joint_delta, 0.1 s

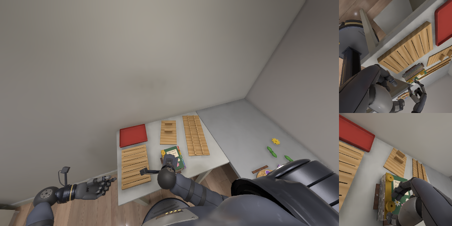R joints -9 12 -48 117 -34 -90 70, 333 -80 86, 0 0 -100, 91 -42 0, 35, tips 15 22 124, 23 72 125, 6 72 125, -10 40 66, -21 39 59. L joints -13 26 8 94 90 -92 83, 344 202 151, 0 -98 17, 0 17 98, 19, tips 15 -23 124, 15 -71 125, 7 -43 74, -10 -40 66, -21 -39 59. Torso joints 910. Base. Camera 125 -24 771, 64 -21 -74, -31 -95 0

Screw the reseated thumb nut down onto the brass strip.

R532613472545630615372499t500500500m500500500r500500500l500500499 L501500500498500500499499t500500500i500500500m500500500r500500500l500500500 T501 B500500500
